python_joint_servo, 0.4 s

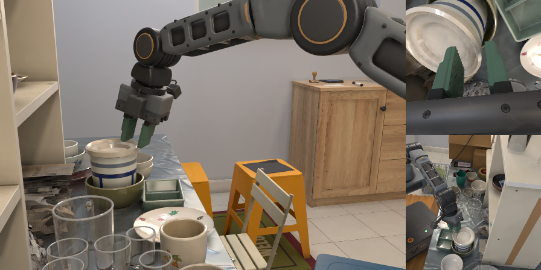R joints 95 52 51 6 60 -111, 20 -656 147, 7 -28 -96, -24 93 -29, 28. Torso joints 389. Camera 621 -107 347, -82 -53 -24, -54 84 0
arm.servo_j([1.657, 0.916, 0.893, 0.105, 1.055, -1.946])
arm.gripper.move(0.028)
torso.move(0.389)

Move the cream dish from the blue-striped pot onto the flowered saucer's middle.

arm.servo_j([1.654, 0.930, 0.919, 0.107, 1.014, -1.948])
